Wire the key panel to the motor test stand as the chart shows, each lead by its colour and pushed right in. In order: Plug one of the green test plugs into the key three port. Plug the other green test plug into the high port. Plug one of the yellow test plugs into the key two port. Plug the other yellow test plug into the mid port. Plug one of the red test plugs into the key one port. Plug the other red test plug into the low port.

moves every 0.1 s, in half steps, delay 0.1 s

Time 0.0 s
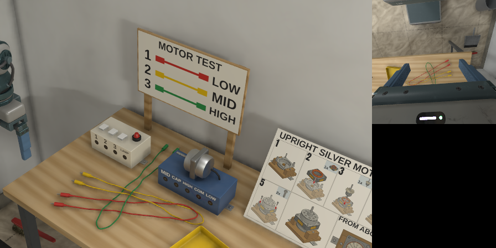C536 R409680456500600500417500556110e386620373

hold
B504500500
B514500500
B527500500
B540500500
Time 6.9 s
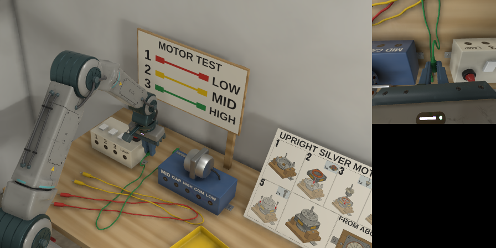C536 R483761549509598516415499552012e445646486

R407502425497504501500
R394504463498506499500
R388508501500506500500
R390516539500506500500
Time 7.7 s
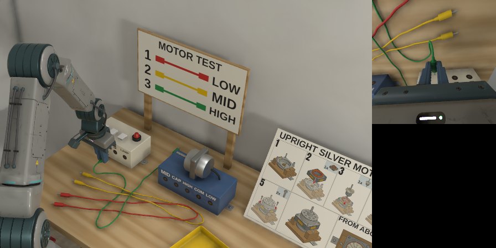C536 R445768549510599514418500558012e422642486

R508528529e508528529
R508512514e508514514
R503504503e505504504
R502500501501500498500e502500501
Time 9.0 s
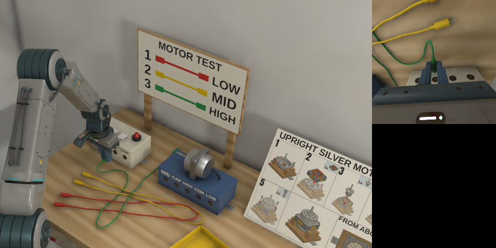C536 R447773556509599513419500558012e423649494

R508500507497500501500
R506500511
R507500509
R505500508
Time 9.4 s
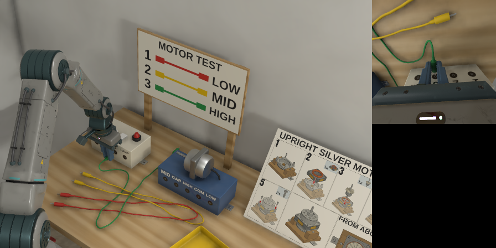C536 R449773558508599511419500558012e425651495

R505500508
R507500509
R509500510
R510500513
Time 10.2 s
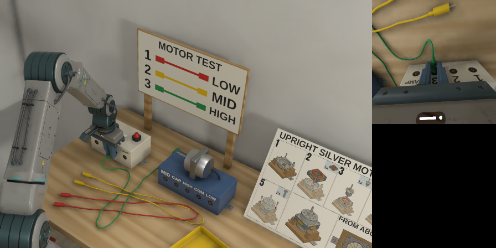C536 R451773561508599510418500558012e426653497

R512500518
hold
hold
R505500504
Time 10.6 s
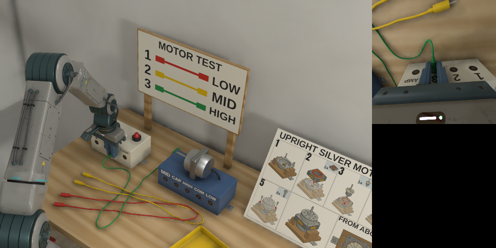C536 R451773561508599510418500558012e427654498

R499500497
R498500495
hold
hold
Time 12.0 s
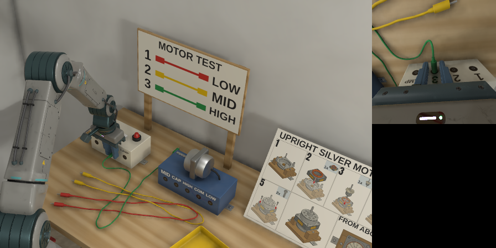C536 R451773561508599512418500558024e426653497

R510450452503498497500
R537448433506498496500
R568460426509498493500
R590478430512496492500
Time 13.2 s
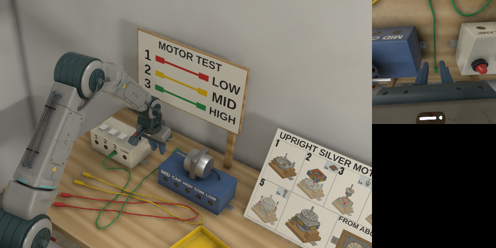C536 R494762559516595525416500554024e448649488

R553526583
R540532567
R525534542
R511532517
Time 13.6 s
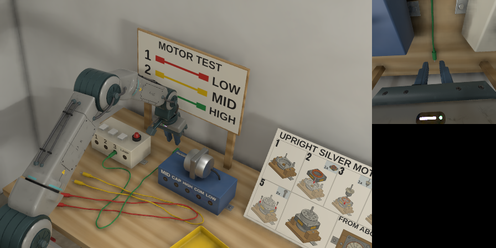C536 R505767577516595525416500554024e455666499

R502518505
hold
R500500500
hold
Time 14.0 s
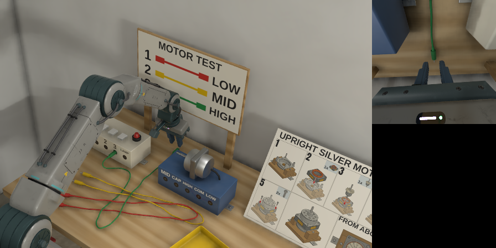C536 R507771579517595525416500555024e457671501

R500504500
R498522499
R499540497502502501500
R501546498
R501540498
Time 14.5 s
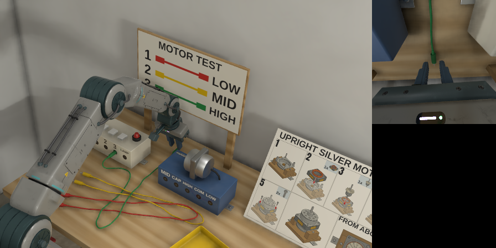C536 R507776579517595526416500555024e457673502

R498524499
hold
hold
hold
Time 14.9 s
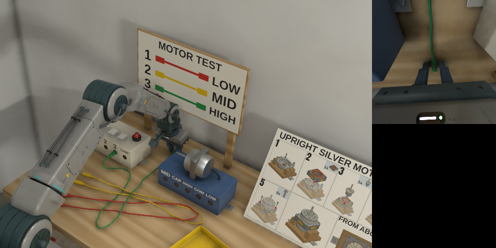C536 R507781579517595526417499555024e458676503

R500502500501500498476
hold
R502502501
hold
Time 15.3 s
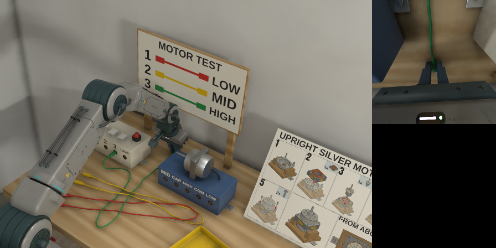C536 R507781579517595527417500555012e458676503

hold
hold
R503478499
R498454495
R482428474
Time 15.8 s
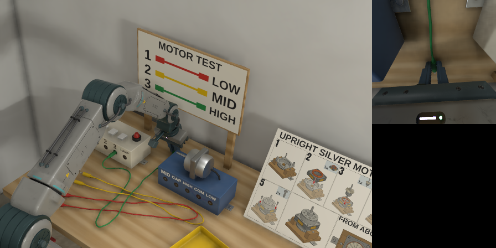C536 R507780579517595526417500555012e458675503

R464422449
R448434424
R435456408
R430474400
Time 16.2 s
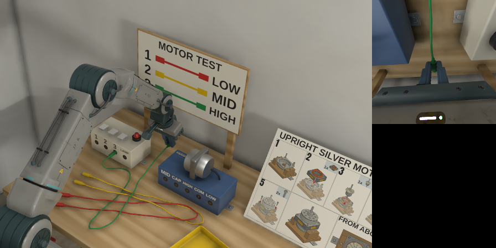C536 R500765569518595527417500555012e452658494

R429486395497502501500
R437492392
R446496386
R467498380
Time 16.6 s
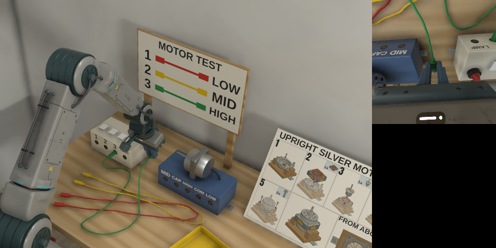C536 R485761547518595526417500556012e443642481

R492500379
R530504385499502502500
R562506395
R587514414499502502500
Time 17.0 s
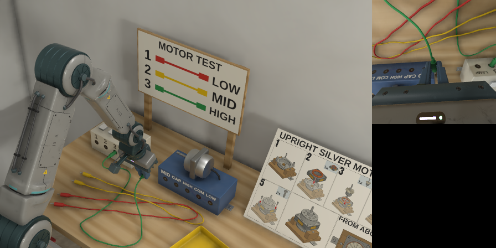C536 R483761521518595526417500556012e444633467

R598524431
R592538463500502500500
R577546489
R550540509
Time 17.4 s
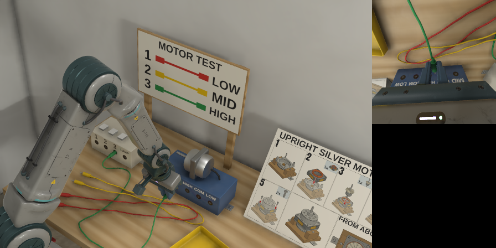C536 R502766507517595526418500557012e462636458

R528528515
R511514511
hold
hold
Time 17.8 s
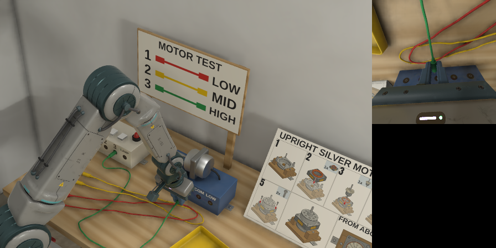C536 R510773509518595526418500557012e469642461

hold
R501500503
R502500507497500501500
R500500511
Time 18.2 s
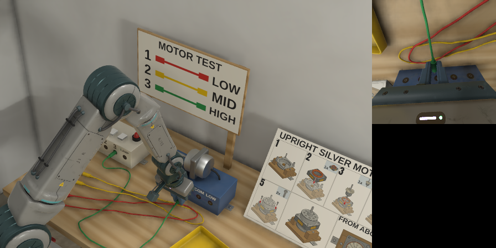C536 R510773510518595526418500557012e469642461

R502500511497502501500
R503500510497502501500
R503500510497500503500
R503498510
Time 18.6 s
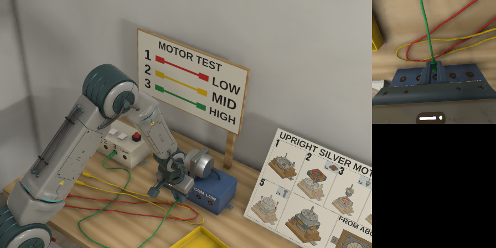C536 R510773512517596523418500558012e468643464

R505498510
R505500510
R507500509
R508500507
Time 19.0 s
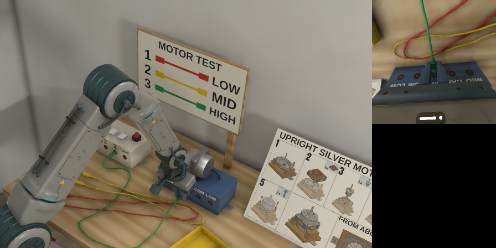C536 R511773514516596523418500558012e468644465

R507500509
R507500509
R506500511
R508500514
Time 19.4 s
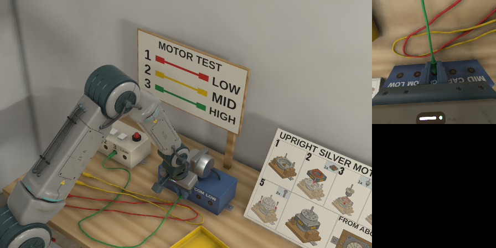C536 R512773515516596522418500558012e468645466

R509500514
R509500514501500498500
R512500518
R514500520
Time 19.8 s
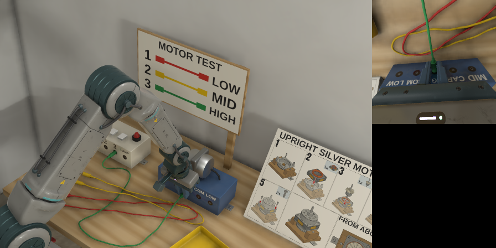C536 R513773516515596521418500558012e469646468

hold
hold
R502500505
R499500497
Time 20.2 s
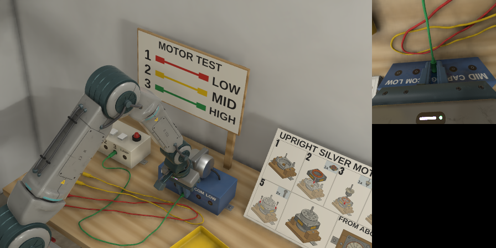C536 R514773517515596521418500558012e469646468

R497500497
hold
hold
R496498499499500502512
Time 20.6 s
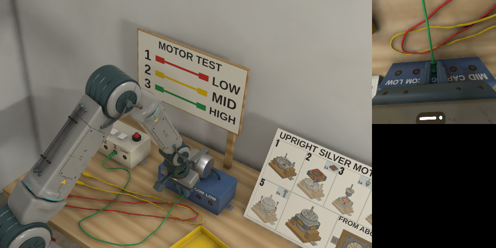C536 R514773517517596523418500558012e469646468

R498498499
hold
hold
hold
hold
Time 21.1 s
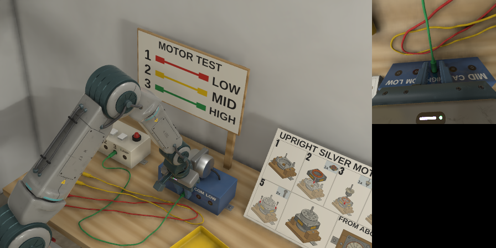C536 R513773517516596522418500558024e469645467

hold
R491484490
R478468485500494500500
R447460492501476498500
R415464508503456499500
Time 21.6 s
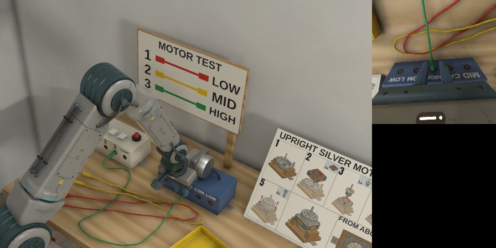C536 R510768515515596523416500555024e467643465

R394474523502440501500
R390484534502432501500
R389492543502430501500
R387496546502428501500
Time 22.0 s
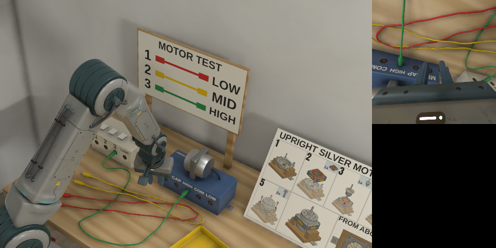C536 R488763521504596529401500513024e463637458

R386498546504426501500
R387500546504428501500
R389502547503428503500
R388506551503428503500
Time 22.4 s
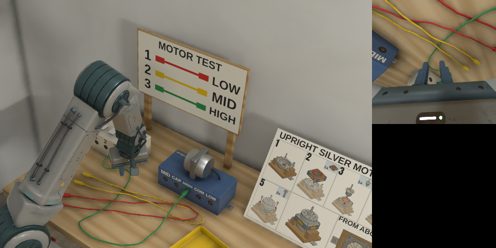C536 R464763530488595529409501460024e464638459

R391510548503428503500e512534547
R394514547501430503500e506538556
R405520540501440503500e508542557
R426526531501452503500e509542553
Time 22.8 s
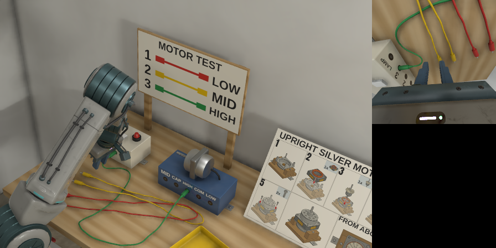C536 R440765540473594519442500419024e467645469

R454530519502470501500e507536542
R477528508502486501500e505526526
R493516502
hold
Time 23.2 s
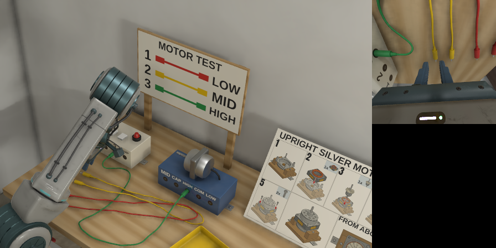C536 R432771544469594514458500409024e468653478

R500500500500500500500
hold
R500504500
R500520496500498500500
R498540493500496500500
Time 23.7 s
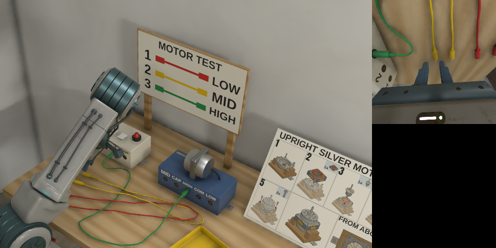C536 R432772544469594514459500409024e468654478

R498546493
R499538497
R498522499
R500508500500500500500
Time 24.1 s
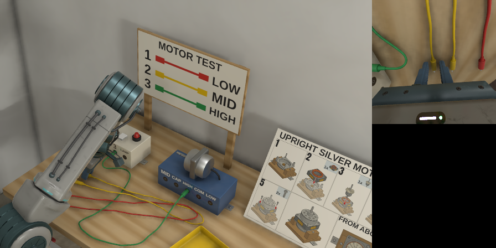C536 R431781543469594514460500408024e470658482

hold
hold
R500502500500500500476
hold
hold
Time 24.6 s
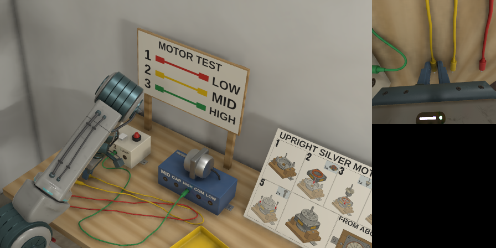C536 R431781543469594514460500408012e470659483

hold
hold
hold
R500480500
R501458503500504500500
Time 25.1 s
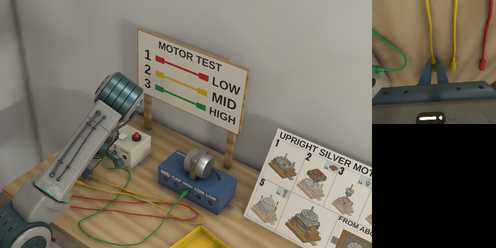C536 R431780543469594514460500408012e470659483

R502434507500524500500
R500426511500546500500
R499438513500562500500
R499462514500570500500
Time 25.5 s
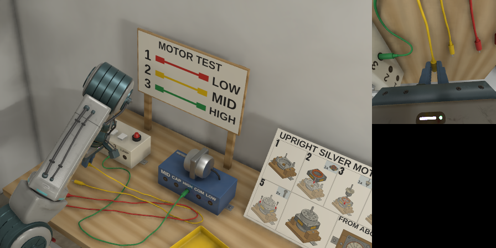C536 R432767545473594521440500420012e465649477

R502480518500574500500
R502488518500574500500
R501494515500574500500
R502498516501574498500
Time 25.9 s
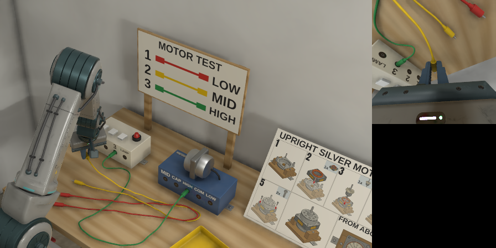C536 R432763548487594532407500463012e448640476

R504502519499574497500
R505504521501574498500
R508510524501574498500
R513518528501570498500
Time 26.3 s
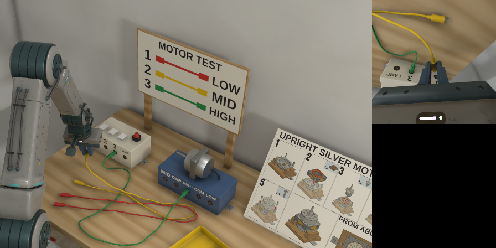C536 R433764552506594534402499518012e425638481

R518528537501560498500
R523536541501548498500
R522534532500530500500
R515526521500512500500
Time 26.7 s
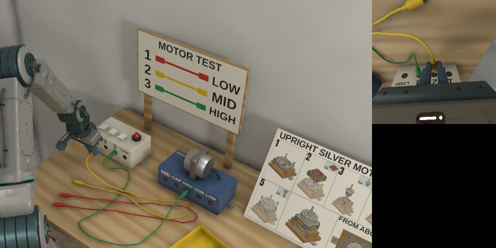C536 R437770560519594528417500556012e407646490

R509514510
R503506503
hold
hold
hold
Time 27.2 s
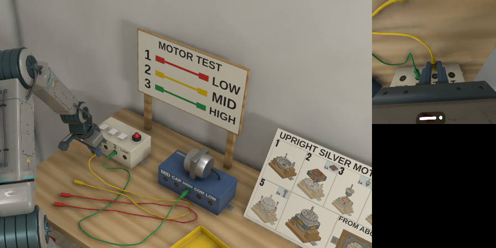C536 R438773562520594528419500558012e406650494

hold
R502500501
R504502506
R507502509
R507502509
R508500507
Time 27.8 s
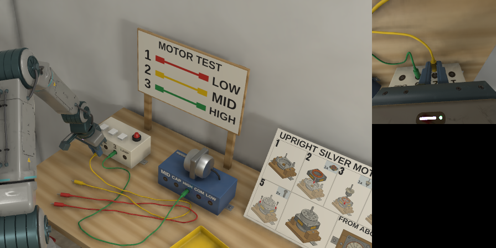C536 R439773563520594528419500558012e407651495

R508500507
R507500509
R507500509
R505500508
